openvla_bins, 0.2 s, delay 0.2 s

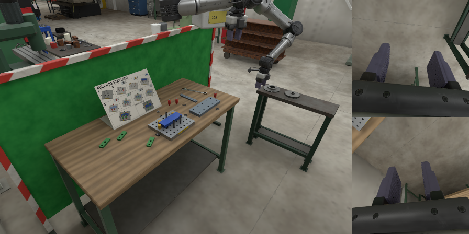R 299 -412 1094, 0 82 57, 94 -20 29, 36. L 626 -236 1567, 0 82 57, 72 -40 56, 62. Base. Camera 1739, -1 -82 -57

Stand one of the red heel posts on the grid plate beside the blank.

129 139 164 127 126 125 98 128 128 128 128 128 128 167 128 128 128
